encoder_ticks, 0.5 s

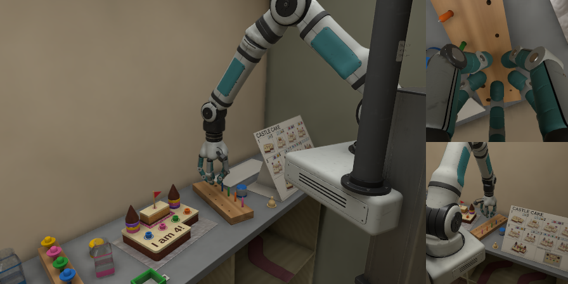R joints -31 39 107 1 34 2, 501 267 963, 0 1 -100, 88 47 0, 28, tips 0 -22 146, 20 -6 147, 13 17 147, -13 17 147, -21 -6 147. Torso joints 809. Camera -439 674 1441, 87 -37 -31, -40 -92 -1
1696,2489,3263,2056,2435,2076,28,0,-22,146,20,-6,147,13,17,147,-13,17,147,-21,-6,147,809

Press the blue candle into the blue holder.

1760,2507,3251,2046,2433,2014,28,0,-22,146,21,-6,147,13,18,147,-12,18,147,-21,-7,147,809
